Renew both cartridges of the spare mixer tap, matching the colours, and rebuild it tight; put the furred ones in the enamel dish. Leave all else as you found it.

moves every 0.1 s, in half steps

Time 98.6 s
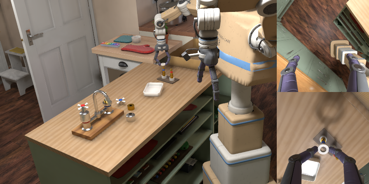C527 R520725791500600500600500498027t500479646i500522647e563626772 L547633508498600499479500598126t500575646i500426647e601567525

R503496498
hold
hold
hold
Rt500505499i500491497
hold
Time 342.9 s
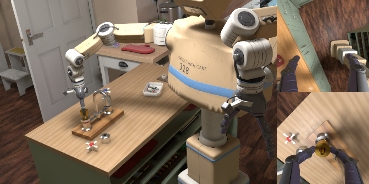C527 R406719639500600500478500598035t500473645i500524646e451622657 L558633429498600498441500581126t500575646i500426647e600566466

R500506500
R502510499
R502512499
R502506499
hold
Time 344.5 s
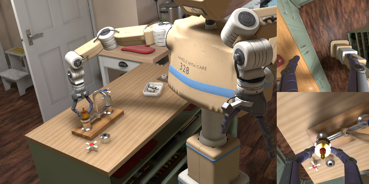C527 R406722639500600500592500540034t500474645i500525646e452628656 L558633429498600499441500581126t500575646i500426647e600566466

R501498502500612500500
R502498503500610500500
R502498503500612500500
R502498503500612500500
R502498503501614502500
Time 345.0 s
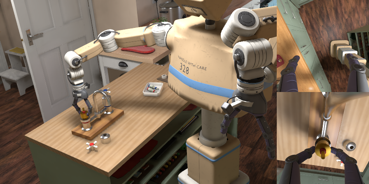C527 R406722639500600500583499444034t500474645i500525646e452631656 L558633429498600499441500581126t500575646i500426647e600566466

R502498503501612502500e498504497
R504498502500612500500
R504498502500610500500
R504498502500614500500
R504498502500614500500
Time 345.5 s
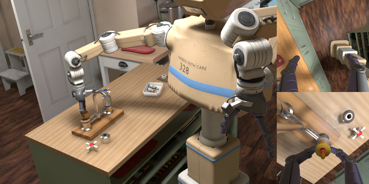C527 R406722639500600500495500400034t500474645i500525646e452633656 L557633429498600499441500581126t500575646i500426647e600566466

R504498502500610500500
R504498502500610500500
R503498501500610500500
R503498501500610500500
R503498501500612500500
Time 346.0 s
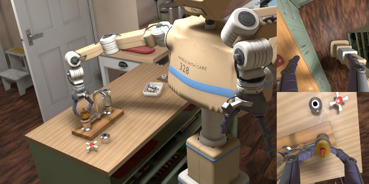C527 R406722639500600500413500451034t500474645i500525646e453636656 L558633429498600499441500581126t500575646i500426647e600566466

R503498501500610500500e495500491
R503496501500602500500
R503492501500576500500
R503488501500544500500e495490496
R503488501500520500500
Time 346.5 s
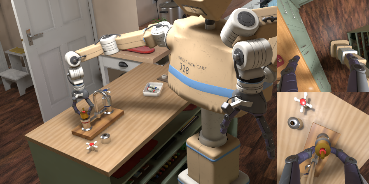C527 R406722639500600500403500526034t500474645i500525646e453635656 L557633429498600498441500581126t500575646i500426647e600567466

hold
hold
Rt500529487i500457477
Rt500511497i500484495
Rt500499500i500501500
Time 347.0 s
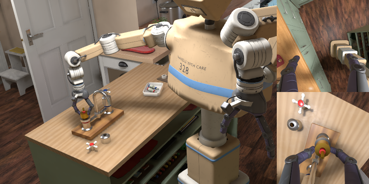C527 R406721639500600500404500528036t500472645i500525646e453635656 L557633429498600498441500581126t500575646i500426647e600566466

Rt500497500i500503500
Rt500497500i500504500
hold
Ri500503500
Ri500503500
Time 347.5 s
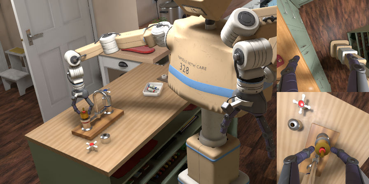C527 R406721639500600500404500528044t500469645i500529646e453634656 L557633429498600498441500581126t500575646i500426647e600566466

R504498500500496500500t500499500i500503500
R504498500500470500500
R504498500500440500500
R504498500500414500500
R502498499500394500500
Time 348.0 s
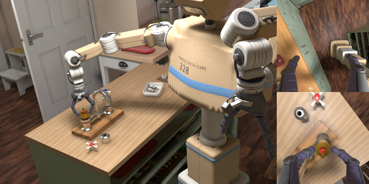C527 R406721639500600500402500480047t500468645i500532646e452634656 L558633429498600498441500581126t500575646i500426647e600566466

R502498499500384500500
R504498500500384500500
R504496500500384500500
R504498500500384500500
R503498501500382500500
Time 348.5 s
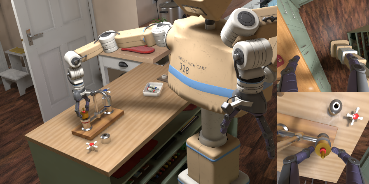C527 R406721639500600500471500404047t500468645i500532646e452632656 L558633429498600498441500581126t500575646i500426647e600567466

R504498500500384500500
R503498498500386500500e496486493
R504498500500384500500
R503498501500382500500
R504498500500382500500
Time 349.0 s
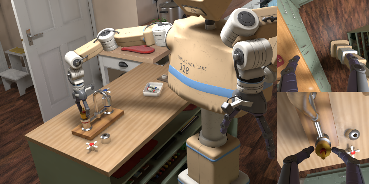C527 R406722639500600500569500428047t500468645i500532646e452629656 L557633429498600498441500581126t500575646i500426647e600567466

R504498500500384500500
R503498501500384500500
R503498501500382500500
R502498499500384500500
R503498498500384500500
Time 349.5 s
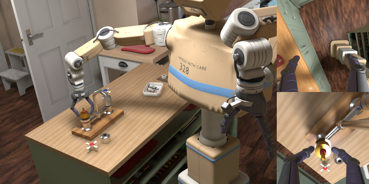C527 R406722639500600500597499526047t500468645i500532646e451627655 L557633429498600498441500581126t500575646i500426647e600567466

R503498498498384501500e498482492
R504498500498386501500
R503498501500384500500
R503498501500382500500
R503498501501386502500e497498495
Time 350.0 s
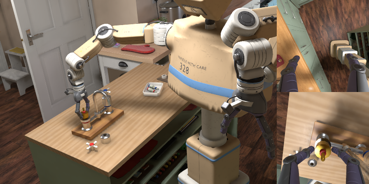C527 R406723639500600500525500597047t500468645i500532646e450624653 L557633429498600499441500581126t500575646i500426647e600566466

R504498500498402501500
R505498502500424500500
R503496501500454500500
R502496499
hold
